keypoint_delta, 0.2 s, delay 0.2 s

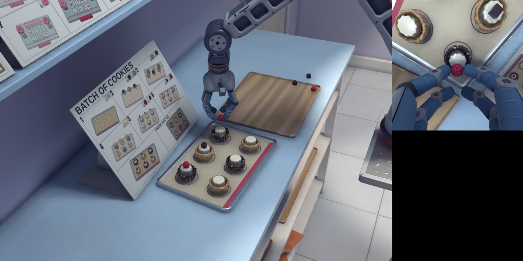R 35 790 1137, 0 100 0, -99 0 -10, 16, tips 18 -16 147, 18 16 147, -18 13 146, -18 -13 146. Camera 1743, -3 60 80, 100 5 0

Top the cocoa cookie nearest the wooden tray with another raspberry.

R500533500505501501496501500t500499500i500501500m500500500r500499500
